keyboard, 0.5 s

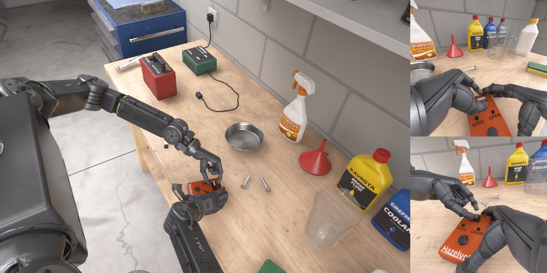R 4 775 499, -13 71 70, 98 -2 21, 81, tips 16 -20 98, 19 99 98, 4 99 100, -10 99 97, -24 90 84. L 28 739 523, 14 75 -65, -98 0 -21, 9, tips 13 -24 105, 13 -54 105, 5 -37 63, -8 -34 55, -18 -33 50. Camera 794, 0 71 70, 100 0 0

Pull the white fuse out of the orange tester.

R> thumb 1 8 0 index 0 -3 0 middle 0 -1 -1 ring 0 -3 1 L> f5 x1 thumb 0 -2 0 index 0 3 0
